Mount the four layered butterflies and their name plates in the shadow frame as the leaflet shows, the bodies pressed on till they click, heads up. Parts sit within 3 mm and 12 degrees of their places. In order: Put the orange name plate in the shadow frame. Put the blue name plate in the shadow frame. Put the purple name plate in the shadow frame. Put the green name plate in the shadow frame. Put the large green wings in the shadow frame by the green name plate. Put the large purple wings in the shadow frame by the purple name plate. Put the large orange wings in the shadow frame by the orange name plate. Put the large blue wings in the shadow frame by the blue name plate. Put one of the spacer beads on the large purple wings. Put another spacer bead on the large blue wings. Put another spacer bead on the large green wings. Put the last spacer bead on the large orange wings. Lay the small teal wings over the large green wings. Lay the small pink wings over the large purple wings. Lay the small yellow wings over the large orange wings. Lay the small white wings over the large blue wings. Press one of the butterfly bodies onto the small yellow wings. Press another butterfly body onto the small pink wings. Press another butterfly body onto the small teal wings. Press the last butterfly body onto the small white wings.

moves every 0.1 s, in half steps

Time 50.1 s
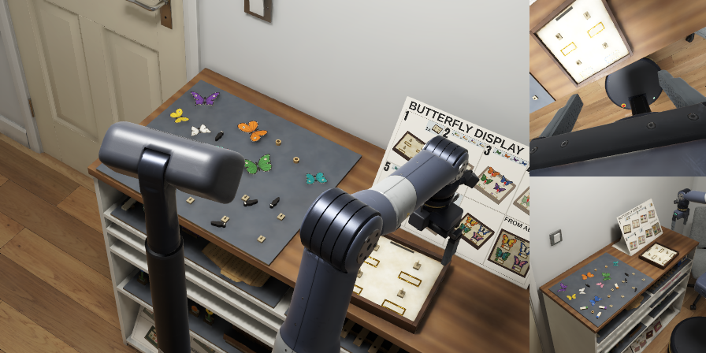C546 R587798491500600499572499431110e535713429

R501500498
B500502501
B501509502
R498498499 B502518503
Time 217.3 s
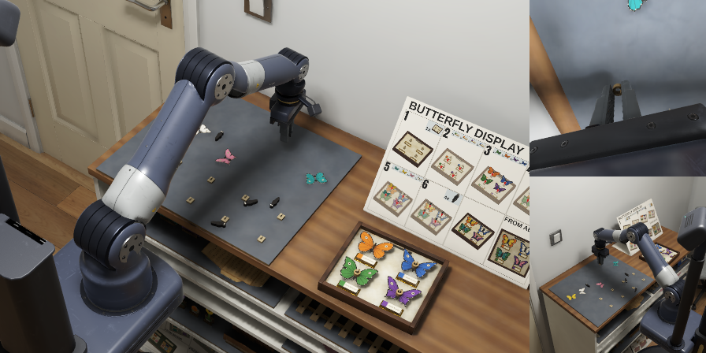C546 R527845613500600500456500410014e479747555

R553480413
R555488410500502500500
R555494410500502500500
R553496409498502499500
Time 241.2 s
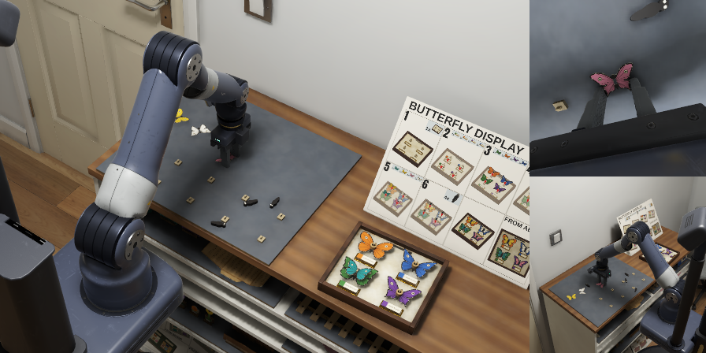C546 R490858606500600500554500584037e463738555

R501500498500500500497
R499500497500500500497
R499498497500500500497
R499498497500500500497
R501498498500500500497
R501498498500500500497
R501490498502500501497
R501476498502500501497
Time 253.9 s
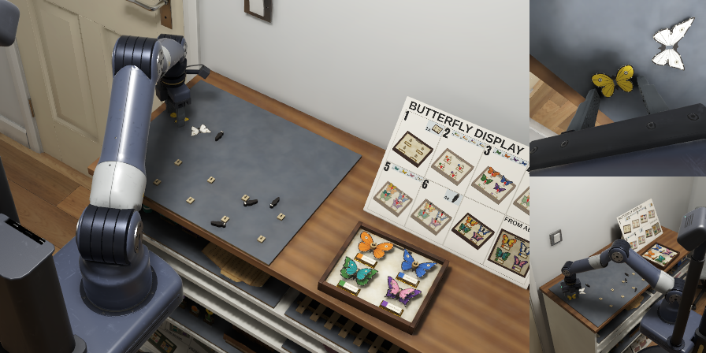C546 R452859646500600500551500414056e442754575

hold
R501498496500500500497
R499498497502500501497
R499498497502500501497
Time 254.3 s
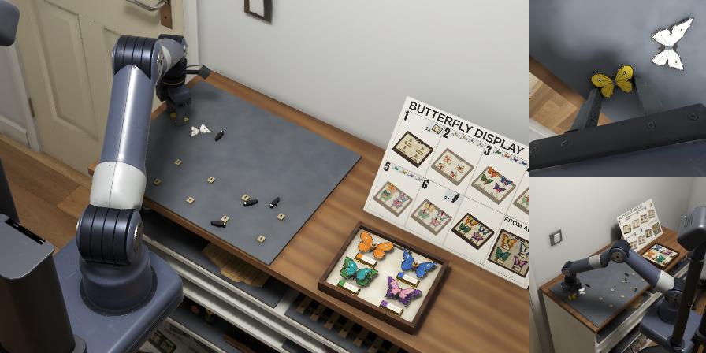C546 R452859645500600500551500414050e442754574

R501498498500500500497
R501498498500500500497
R501498498500500500497
R501498498500500500497
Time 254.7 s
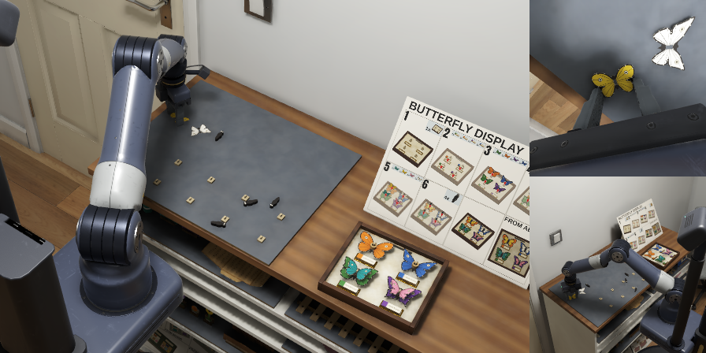C546 R452859645500600500551500414044e442754574

hold
R501498496500500500497
R501496496500500500497
R501496496500500500497
R501498498500500500497
R499498497500500500497
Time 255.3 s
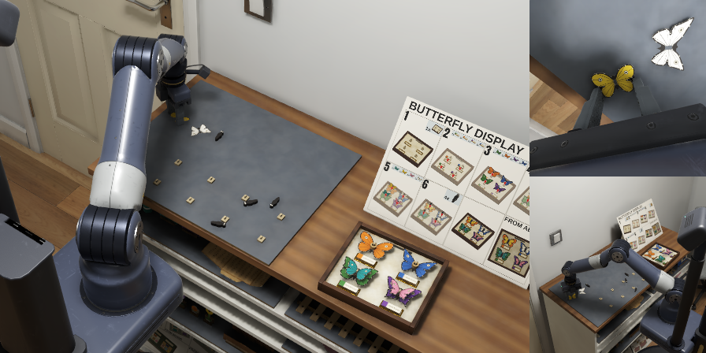C546 R452859645500600500551500414044e442754575

R499498497502500501497
R501498496502500501497
R501498496500500500497
R501498498
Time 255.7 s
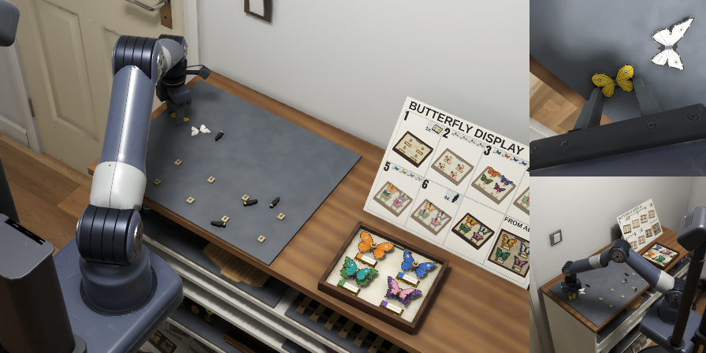C546 R452859645500600500551500414044e442753574

hold
R501496498500500500497
R501488498500500500497
R501476496
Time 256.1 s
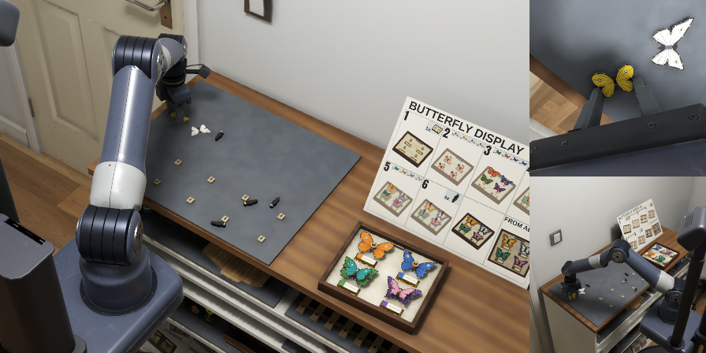C546 R452858646500600500551500414044e442753574

R509458488
R520444478
R541442460500498500500
R561452442500496500500
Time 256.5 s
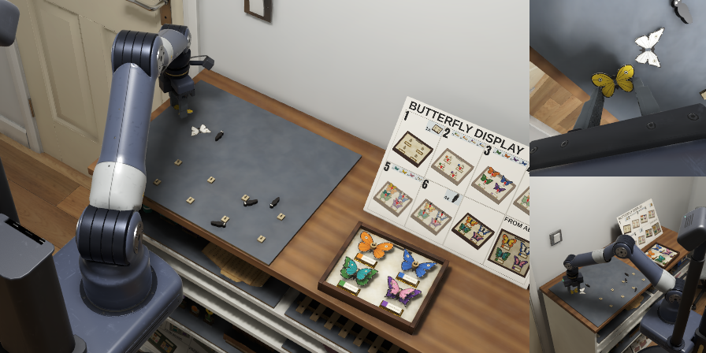C546 R457847641500600500552500415044e444746568

R572466432500492500500
R576478427500490500500
R579488426500490500497
R579494426500490500497
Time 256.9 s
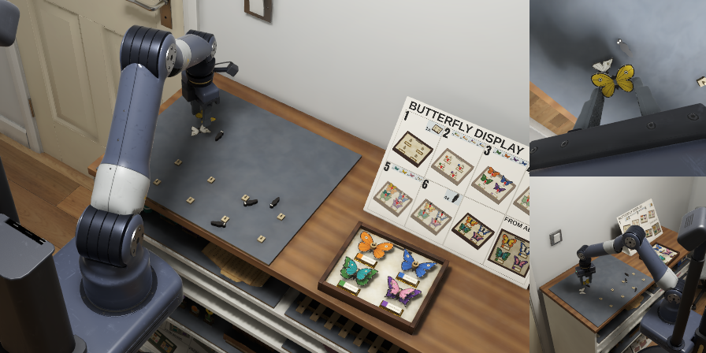C546 R473842626500600501558501418044e452736558

R579496426498490499497
R579498426498490499500
R579498424500490500500
R579498426500490500500
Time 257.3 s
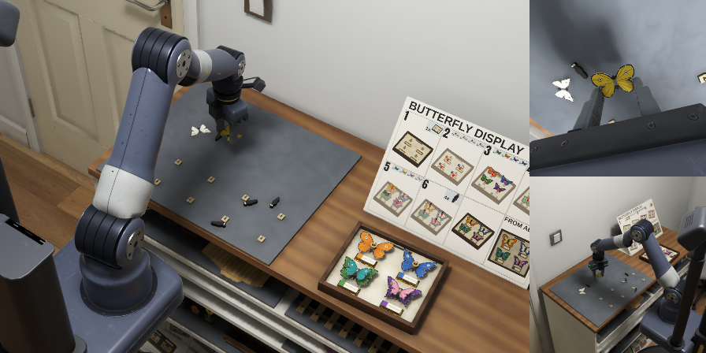C546 R490842610499600500564501423044e459732549

R579498424498490499497
R579500426499490497500
R579498426501490498500
R576498427500490500500
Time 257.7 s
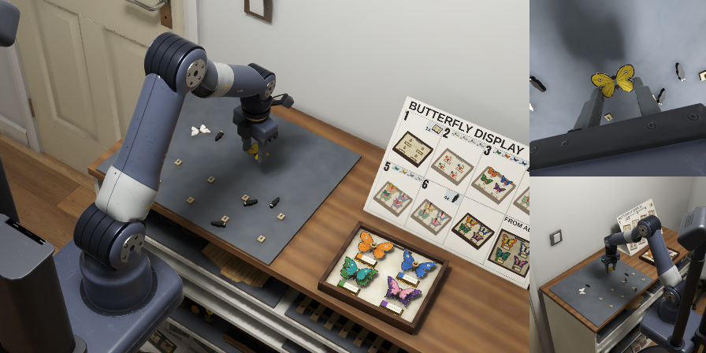C546 R507842593499600500570501428044e467729541

R578498427500490500497
R579500426498490499500
R578500427498490499500
R575498429500490500500
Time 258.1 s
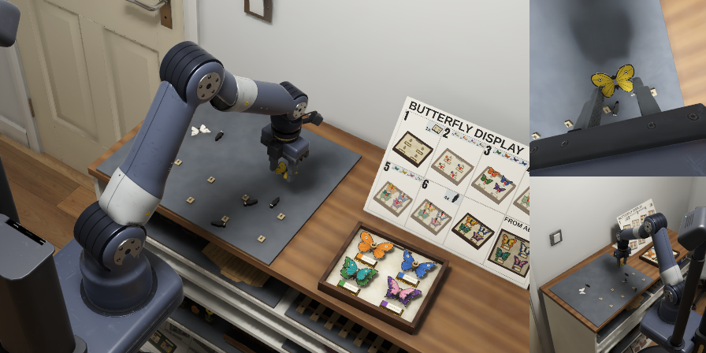C546 R524842577499600500575501434044e475730534

R578498427501490498500
R578500427499492497500
R579500426498490499500
R576498427500490500500
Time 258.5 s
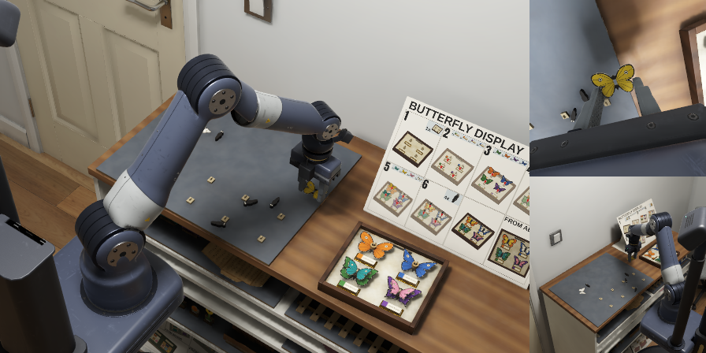C546 R541842561499600500580501440044e483732527

R577498425500490500500
R576500427500490500500
R578502427499490497500
R577504429499492497500
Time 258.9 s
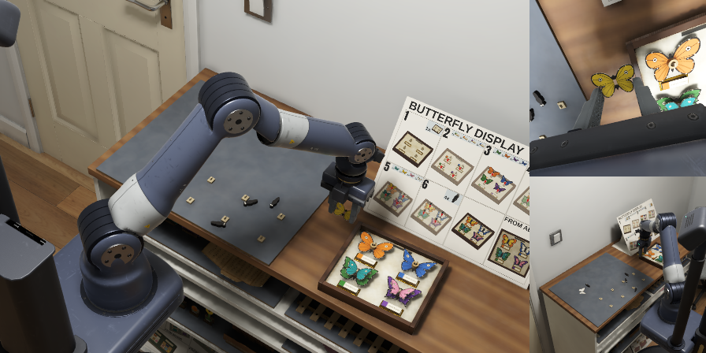C546 R558842545498600500584502446044e493737520

R569508433500494500500
R559516442500496500500
R542522458499498497497
R527524474
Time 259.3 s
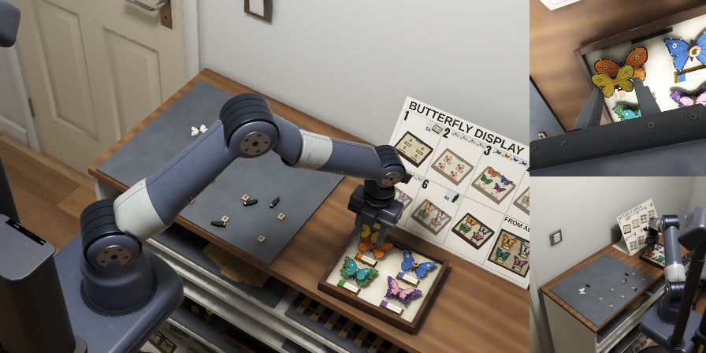C546 R572846532498600500586502449044e501744515

R513518490
R501514496500500500500
R498506499500500500497
hold
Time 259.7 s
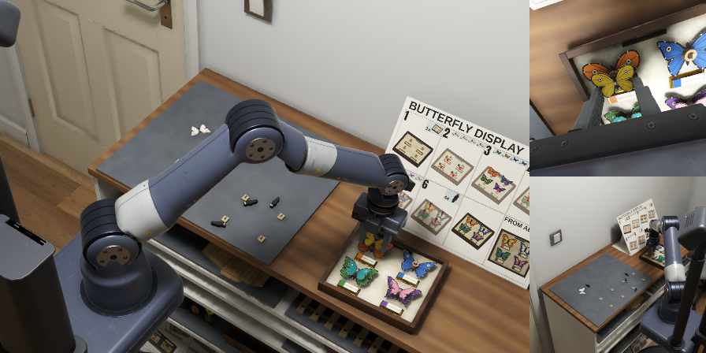C546 R573849531499600500586501449044e503746515

hold
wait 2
R496500500
R495500502
hold
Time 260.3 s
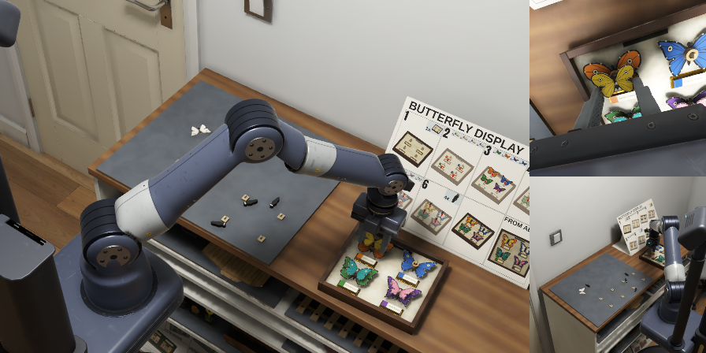C546 R573849531499600500586501449044e503746515

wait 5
R498500499
R500504500
R500506500502498501500
R500504500
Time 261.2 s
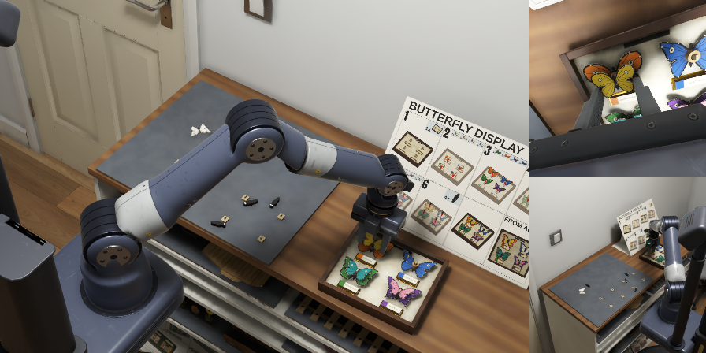C546 R573850531498600500586502450044e504747515

R501502498500500500500
R500502500
R498504499
R498506499
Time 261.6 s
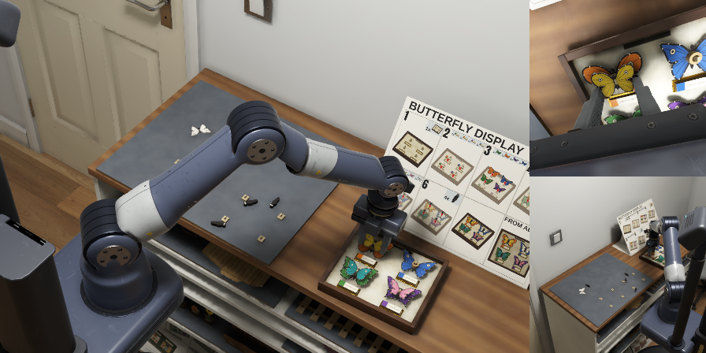C546 R573851531498600500586502450044e504747515

R498506499
hold
hold
hold
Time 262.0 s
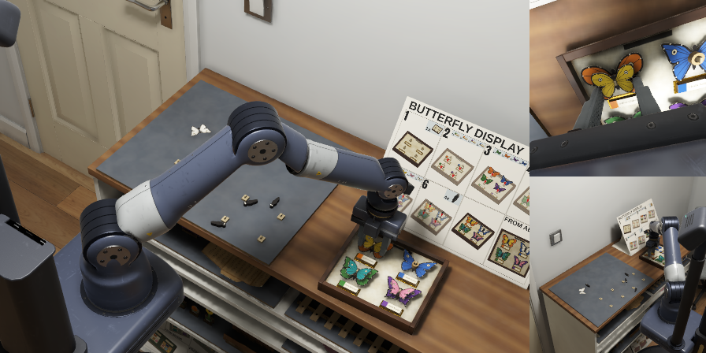C546 R573852531498600500586502450044e504748515

R498498499500500500510
R498498499500500500507
hold
hold
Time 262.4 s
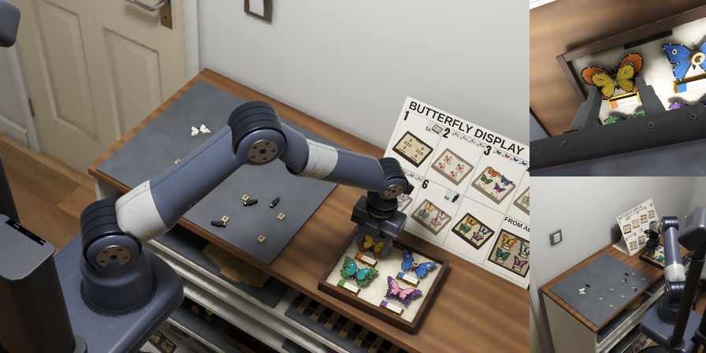C546 R573852531498600500586502450051e504748515

R498492499
R498482499
R491472507500502500500
R476464523500504500500
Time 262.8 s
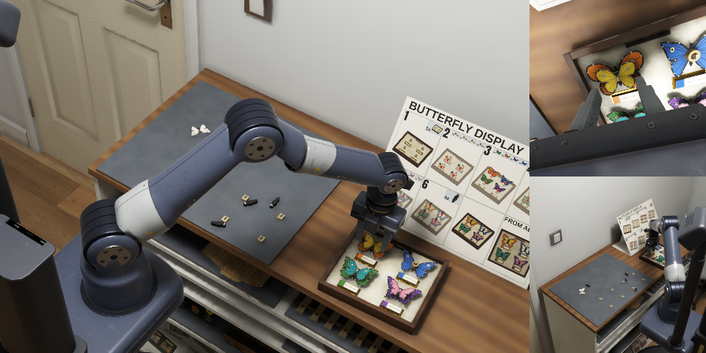C546 R572848533498600500586502449051e503746515

R454464540500512500500
R437470557500524500500
R425480570500536500500
R423488575499546502500
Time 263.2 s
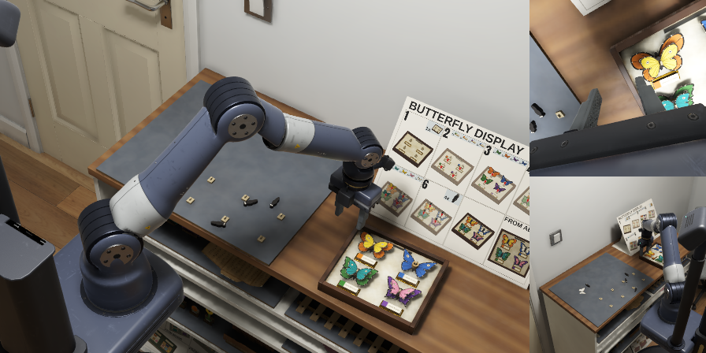C546 R558842546499600500573501432051e494738520

R421492576501552503500
R421496576502554501500
R421498574502552501500
R421500574499552502500
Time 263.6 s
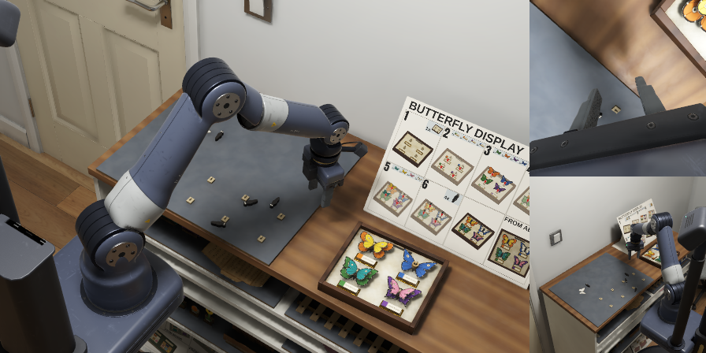C546 R541842563499600501541501409051e484733527

R419500576499554502500
R421498576502554501500
R421498574502554501500
R422498573501552503500
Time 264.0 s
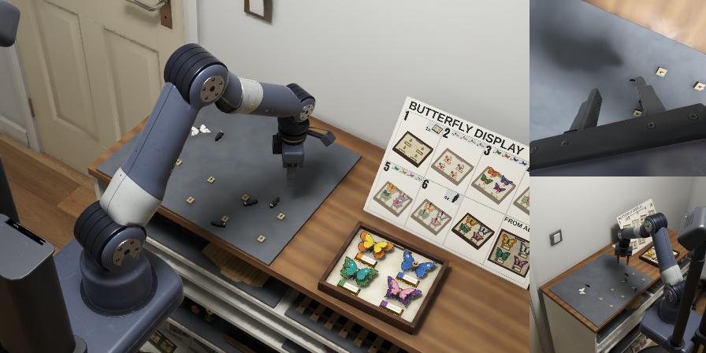C546 R524842580499600501501501400051e476730534

R421500574499552502500
R421500576500554500500
R421500576502554501500
R421498574502554501500
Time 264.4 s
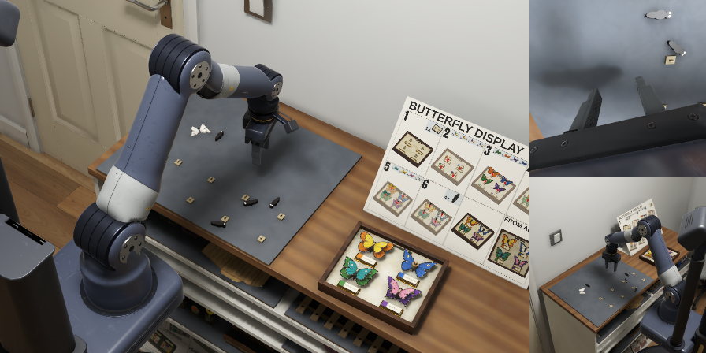C546 R509842595500600501466501406051e468730542

R421498574499554502500
R422498573499552502500
R422498573500552500500
R422498573502554501500
